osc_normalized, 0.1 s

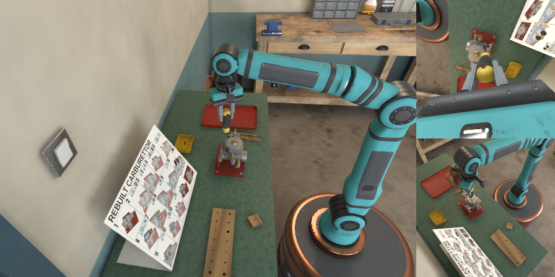R 614 120 290, -1 0 -100, 73 69 -1, 31. Camera 338 846 871, 33 -67 -66, -91 -41 -4

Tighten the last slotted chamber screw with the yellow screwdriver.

[0.002, 0.001, -0.003, 0.000, 0.002, 0.321, 0.61]
